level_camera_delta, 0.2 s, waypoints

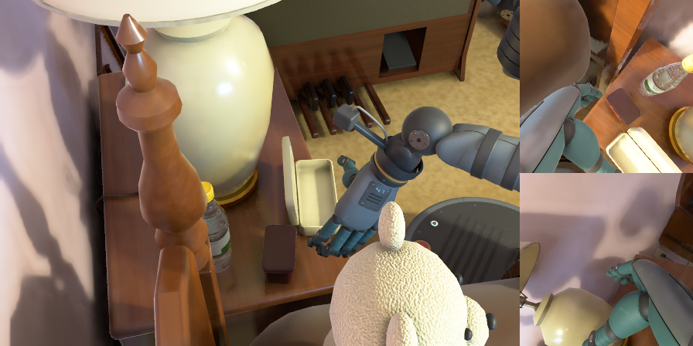R 137 555 1079, -58 -5 -81, -80 18 57, 96, tips 15 -12 123, 21 106 124, 4 106 125, -13 107 122, -28 104 102. L 74 707 567, -33 72 61, 36 -51 79, 96, tips 15 21 118, 21 -117 117, 4 -119 117, -12 -118 115, -28 -115 94. Camera 885, -4 75 67, 100 5 0

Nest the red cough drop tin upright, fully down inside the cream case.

R500500500500500500500 L489521500485490504500t500497501i500503501m500503501r500502501l500502502
